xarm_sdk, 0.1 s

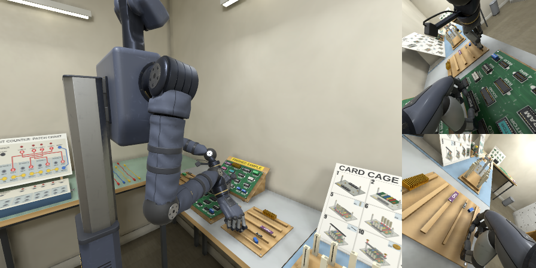R 321 -228 8, 0 0 -100, 0 -100 0, 11, tips 18 28 106, 18 64 107, 7 44 71, -9 40 63, -21 39 57. L 445 -23 20, 0 0 -100, 0 100 0, 18, tips 17 -23 107, 17 -69 107, 6 -43 74, -10 -40 66, -21 -39 59. Base. Camera -169 -650 506, 60 78 -18, 79 -61 0
right.set_servo_cartesian([321.3, -227.8, 7.5, -180.0, 0.0, 0.1])
right.set_gripper_position(97)
right.move_thumb(17.6, 28.0, 106.2)
right.move_index(17.6, 64.4, 107.4)
right.move_middle(6.6, 43.7, 71.3)
right.move_ring(-9.5, 40.2, 62.9)
right.move_little(-20.9, 39.1, 57.0)
left.set_servo_cartesian([445.1, -22.7, 19.9, 180.0, -0.1, -179.9])
left.set_gripper_position(158)
left.move_thumb(17.1, -23.4, 106.8)
left.move_index(17.0, -69.0, 107.5)
left.move_middle(6.3, -43.5, 73.9)
left.move_ring(-9.7, -40.0, 65.7)
left.move_little(-21.4, -39.3, 59.4)
base.move(0.0, 0.0, 0.0)

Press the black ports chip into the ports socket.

right.set_servo_cartesian([321.4, -227.8, 18.5, -180.0, -0.1, 0.1])
right.set_gripper_position(0)
right.move_thumb(17.6, 32.5, 104.7)
right.move_index(18.7, 57.8, 105.4)
right.move_middle(6.2, 43.7, 68.9)
right.move_ring(-9.5, 40.2, 60.2)
right.move_little(-20.6, 39.7, 54.9)
left.set_servo_cartesian([445.2, -22.8, 10.7, 180.0, 0.0, -179.9])
left.set_gripper_position(134)
left.move_thumb(17.1, -25.4, 105.8)
left.move_index(17.6, -67.6, 107.1)
left.move_middle(6.4, -43.6, 73.9)
left.move_ring(-9.7, -40.0, 65.8)
left.move_little(-21.3, -39.4, 59.2)
